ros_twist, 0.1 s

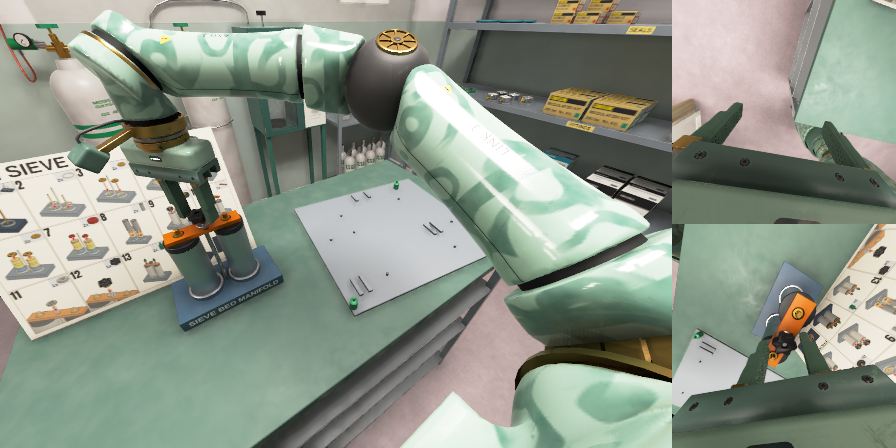R 562 -38 210, 0 0 -100, 74 67 0, 43. L 409 407 232, 0 0 -100, 0 -100 0, 110. Base. Head -34 40. Camera 163 -48 458, 63 -43 -65, -56 -83 0

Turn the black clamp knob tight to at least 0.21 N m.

right_twist: {linear: {x: -0.002, y: -0.005, z: -0.001}, angular: {x: 0.00, y: 0.00, z: 0.00}}
right_gripper: {position: 0.043}
left_twist: {linear: {x: 0.000, y: 0.000, z: 0.000}, angular: {x: 0.00, y: 0.00, z: 0.00}}
left_gripper: {position: 0.110}
cmd_vel: {linear: {x: 0.000, y: 0.000}, angular: {z: 0.00}}
head: {pan: 0.00, tilt: 0.00}
